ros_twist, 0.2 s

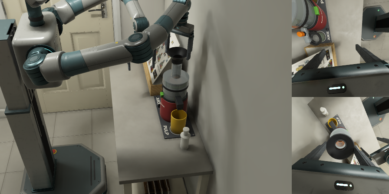R 710 -64 415, 0 0 -100, -74 67 0, 110. L 548 102 243, 0 0 -100, -100 -5 0, 128. Base. Camera 354 -1388 1242, 11 77 -63, 99 -14 0

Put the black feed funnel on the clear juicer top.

right_twist: {linear: {x: -0.002, y: -0.006, z: 0.000}, angular: {x: 0.00, y: 0.00, z: 0.00}}
right_gripper: {position: 0.100}
left_twist: {linear: {x: 0.000, y: 0.000, z: 0.000}, angular: {x: 0.00, y: 0.00, z: 0.00}}
left_gripper: {position: 0.128}
cmd_vel: {linear: {x: 0.000, y: 0.000}, angular: {z: 0.00}}
